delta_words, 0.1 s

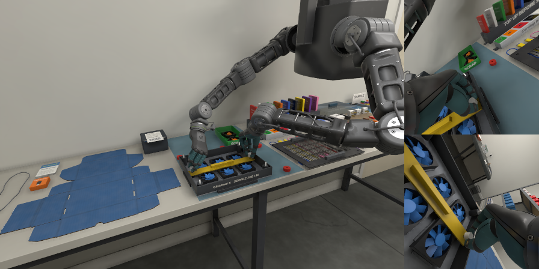R -67 442 742, -47 87 -17, 35 1 -94, 6, tips 16 32 124, 16 61 126, 7 45 65, -10 42 58. L 173 444 829, 0 100 -1, 35 -1 -93, 9, tips 15 -35 125, 24 -58 125, 6 -59 125, -10 -43 56. Base. Camera 1292, -2 38 92, 100 6 0

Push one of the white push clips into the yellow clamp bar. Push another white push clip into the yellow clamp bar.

R down 2 close 6t501506499i501494499m500500500r500500500 L down 3 tipaway 0 close 9t501486495i499506499m501506498r500500500
